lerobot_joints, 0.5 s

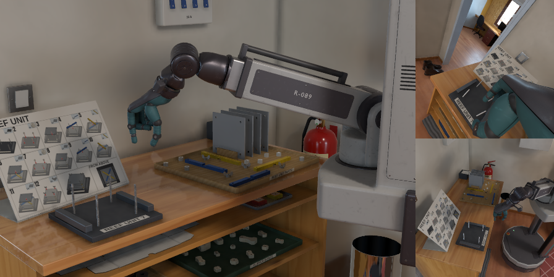R joints -35 107 11 -20 -76 38, 545 292 264, 0 5 -100, 100 -4 0, 23, tips 15 17 122, 15 74 123, 6 36 87, -8 32 79, -19 32 71. Torso joints 684. Base. Camera -214 1448 627, 43 -87 -25, -90 -45 -1
{"j1.pos": -35.1, "j2.pos": 106.7, "j3.pos": 11.1, "j4.pos": -20.2, "j5.pos": -75.7, "j6.pos": 38.0, "grip.pos": 24, "thumb_x.pos": 15.1, "thumb_y.pos": 17.4, "thumb_z.pos": 122.2, "index_x.pos": 14.9, "index_y.pos": 73.9, "index_z.pos": 122.9, "middle_x.pos": 6.2, "middle_y.pos": 36.4, "middle_z.pos": 86.8, "ring_x.pos": -8.4, "ring_y.pos": 31.7, "ring_z.pos": 78.5, "little_x.pos": -18.6, "little_y.pos": 32.0, "little_z.pos": 71.3, "t1.pos": 683.6, "forward.pos": 0.0, "left.pos": 0.0, "turn_left.pos": 0.0}

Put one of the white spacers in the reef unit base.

{"j1.pos": -20.6, "j2.pos": 102.9, "j3.pos": 10.3, "j4.pos": -12.7, "j5.pos": -67.6, "j6.pos": 27.1, "grip.pos": 7, "thumb_x.pos": 15.1, "thumb_y.pos": 25.5, "thumb_z.pos": 121.3, "index_x.pos": 15.7, "index_y.pos": 63.7, "index_z.pos": 122.1, "middle_x.pos": 6.0, "middle_y.pos": 36.2, "middle_z.pos": 86.7, "ring_x.pos": -8.4, "ring_y.pos": 31.2, "ring_z.pos": 77.4, "little_x.pos": -17.8, "little_y.pos": 32.1, "little_z.pos": 70.3, "t1.pos": 683.6, "forward.pos": 0.0, "left.pos": 0.0, "turn_left.pos": 0.0}
